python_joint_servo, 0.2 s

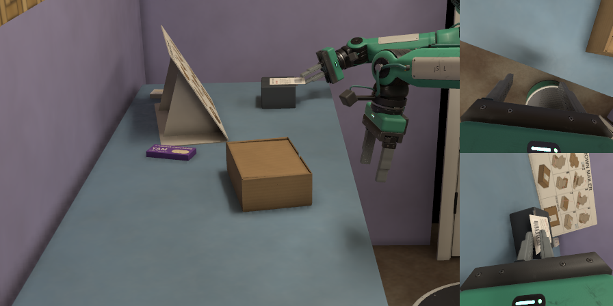R joints 139 134 -140 94 128 -39 -159, 426 -659 82, 92 24 -31, 34 -8 94, 14. L joints 94 60 -104 121 77 -75 63, 517 276 152, 18 -1 -98, -1 -100 1, 87. Torso joints 633. Base. Camera 987 1602 727, -12 -92 -36, -99 15 -4
right.servo_j([2.418, 2.336, -2.439, 1.642, 2.227, -0.677, -2.779])
right.gripper.move(0.014)
left.servo_j([1.637, 1.053, -1.812, 2.120, 1.342, -1.306, 1.096])
left.gripper.move(0.087)
torso.move(0.633)
base.move(0.000, 0.000, 0.000)

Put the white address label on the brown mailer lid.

right.servo_j([2.421, 2.335, -2.441, 1.639, 2.228, -0.679, -2.780])
right.gripper.move(0.000)
left.servo_j([1.637, 1.050, -1.812, 2.118, 1.342, -1.307, 1.097])
